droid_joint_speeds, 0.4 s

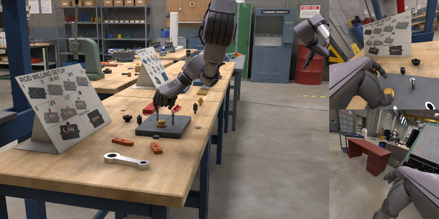R joints -6 2 123 141 96 -95, 419 -300 241, 34 -7 -94, -2 -100 7, 96, tips 15 -12 123, 26 105 124, 5 106 125, -16 106 122, -40 102 103. L joints -46 12 106 -38 -69 143, 131 457 107, 31 16 -94, 35 -94 -4, 26, tips 15 -18 124, 23 -75 126, 5 -43 74, -11 -40 66, -27 -37 59. Torso joints 737. Base. Camera -1193 472 440, 97 -1 -25, -1 -100 0

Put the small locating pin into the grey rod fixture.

[0.00, 0.00, 0.00, 0.00, 0.00, 0.00, 0.00, 0.000, 0.000, 0.000, 0.000, 0.000, 0.000, 0.000, 0.000, 0.000, 0.000, 0.000, 0.000, 0.000, 0.000, 0.000, 0.33, -0.27, -0.13, -0.45, -0.09, -0.76, 0.73, 0.000, 0.000, 0.000, 0.000, 0.000, 0.000, 0.000, 0.000, 0.000, 0.000, 0.000, 0.000, 0.000, 0.000, 0.000, 0.000, 0.000, 0.000, 0.000]
